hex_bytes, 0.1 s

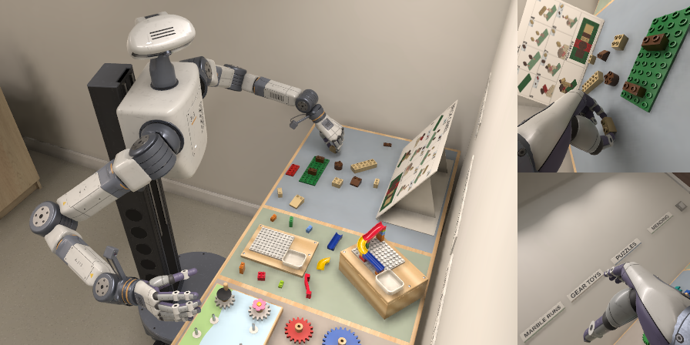R -180 878 665, 97 -9 21, 16 -39 -91, 96, tips 15 -12 123, 21 106 124, 4 106 125, -13 107 122, -28 104 102. L 249 1185 1544, 25 94 22, -64 0 77, 16, tips 15 -25 124, 15 -69 125, 7 -43 74, -10 -40 66, -21 -39 60. Base. Camera 1206, -3 64 76, 100 4 0

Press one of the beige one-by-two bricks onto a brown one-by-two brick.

800800800800800800000800800800800800800800800800800800800800800800800800800800800800FFF80E7BB7D980F8507D980080080080080080080C8007FE800800800
